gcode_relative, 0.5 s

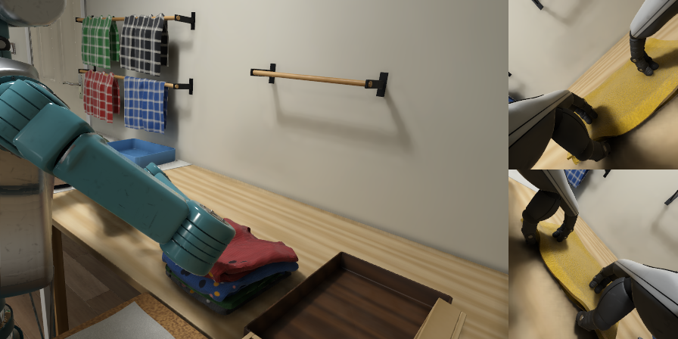R 450 -86 20, 16 8 -98, 89 42 17, 49, tips 15 16 124, 21 80 125, 4 79 126. L 430 72 20, 17 3 -99, -96 -21 -17, 49, tips 15 -16 124, 21 -80 126, 4 -79 126. Base. Camera -33 -836 462, 68 67 -28, 72 -69 8

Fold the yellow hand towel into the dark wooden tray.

T1 G91 G1 X-1.1 Y-0.4 Z-0.3 A0.0 B0.0 C0.0 S18.7
T1 M100 (thumb) 1.0 19.5 -3.3
T1 M100 (index) 0.1 -12.2 -1.0
T1 M100 (middle) 0.1 -7.8 -1.9
T2 G91 G1 X-0.4 Y0.2 Z0.0 A0.0 B0.0 C0.0 S19.0
T2 M100 (thumb) 1.4 -18.0 -2.9
T2 M100 (index) -0.9 11.3 -1.5
T2 M100 (middle) 0.1 8.6 -1.8
